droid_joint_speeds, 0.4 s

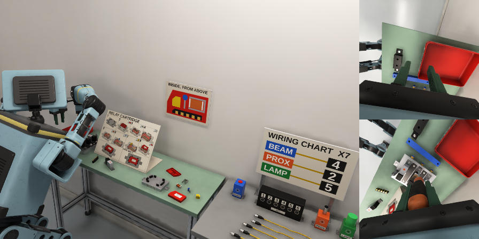R joints 159 -2 -106 74 -50 86 110, 478 66 189, 0 0 -100, 65 76 0, 29. L joints 137 54 -85 112 105 -102 -30, 462 261 132, 0 0 -100, 100 1 0, 40. Torso joints 336. Base. Camera -690 -1332 979, 80 44 -40, 51 -86 6

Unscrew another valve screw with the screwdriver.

[0.12, -0.04, -0.22, 0.04, 0.19, -0.16, 1.29, 1.00, 0.00, 0.00, 0.00, 0.00, 0.00, 0.00, 0.00, 0.64, 0.000, 0.000, 0.000, 0.000]
